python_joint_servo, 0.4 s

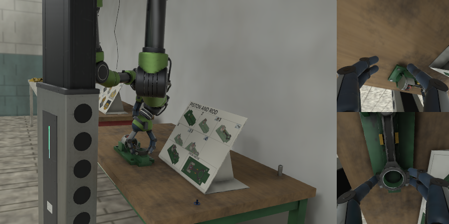R joints -45 -11 91 34 -100 60, 222 7 57, 0 0 -100, 97 -26 0, 62, tips 0 -39 145, 12 40 147, -12 40 147. L joints 22 0 91 46 -107 84, 416 259 134, -11 -14 -98, 11 -99 13, 62, tips 0 40 146, 12 -39 147, -12 -39 147. Torso joints 830. Base. Camera -572 -1014 451, 67 73 -17, 74 -67 6
right.servo_j([-0.789, -0.192, 1.589, 0.600, -1.751, 1.055])
right.gripper.move(0.062)
right.move_thumb(0.000, -0.039, 0.145)
right.move_index(0.012, 0.040, 0.147)
right.move_middle(-0.012, 0.040, 0.147)
left.servo_j([0.381, -0.007, 1.594, 0.802, -1.875, 1.471])
left.gripper.move(0.062)
left.move_thumb(0.000, 0.040, 0.146)
left.move_index(0.012, -0.039, 0.147)
left.move_middle(-0.012, -0.039, 0.147)
torso.move(0.830)
base.move(0.000, 0.000, 0.000)

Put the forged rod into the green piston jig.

right.servo_j([-0.828, -0.138, 1.541, 0.614, -1.736, 1.088])
right.gripper.move(0.047)
right.move_thumb(0.000, -0.016, 0.140)
right.move_index(0.012, 0.021, 0.144)
right.move_middle(-0.012, 0.021, 0.144)
left.servo_j([0.381, -0.008, 1.596, 0.802, -1.876, 1.471])
left.move_middle(-0.012, -0.040, 0.147)
